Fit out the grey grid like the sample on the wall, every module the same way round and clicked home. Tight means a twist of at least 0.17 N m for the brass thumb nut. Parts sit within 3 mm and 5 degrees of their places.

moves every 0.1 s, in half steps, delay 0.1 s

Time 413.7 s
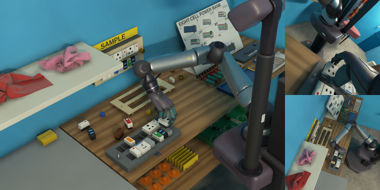C535 R511761577500600499577499436041t515520624i524575625m506575625r490542556l478542551e567712627

R473494451502384500500e416388390
R460494466500386500500e432388382
R455496480500386500500e449396379
R453496490500386500500e470404381
R450498495500386500500e488408382
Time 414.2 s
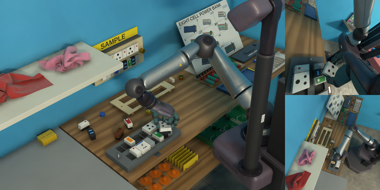C535 R507760567500600500598500519041t515520624i524575625m506575625r490542556l478542551e552691605

R450500499500386500500e502418394
R448500501500384500500e512442427
R448500503500384500500e516466467
R448502505500384500500
R446502505500384500500
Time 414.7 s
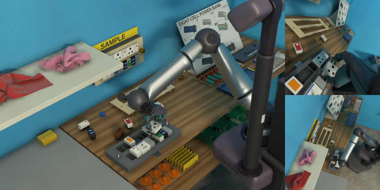C535 R495760567500600500548500587041t515520624i524575625m506575625r490542556l478542551e552675586

R446502505500384502500
R448502503500386502500
R452504503498396502500
R458504502498408502500
R468506502498426502500
